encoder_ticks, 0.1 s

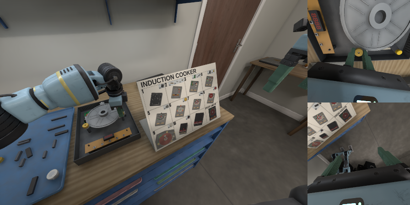R joints 24 128 17 103 130 -92 21, 402 -420 1155, 0 0 -100, 0 -100 0, 110. L joints 116 21 -86 77 -92 93 -31, 586 107 927, 0 0 -100, 100 6 0, 22. Torso joints 394. Base. Camera 203 -11 1307, 75 -10 -65, -13 -99 0
2324,3503,2245,3224,3522,1006,2289,110,3373,2286,1068,2920,999,3108,1699,22,394,0,0,2048

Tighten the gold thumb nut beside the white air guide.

2324,3503,2245,3224,3522,1005,2289,110,3375,2285,1066,2922,996,3108,1395,0,394,0,0,2048
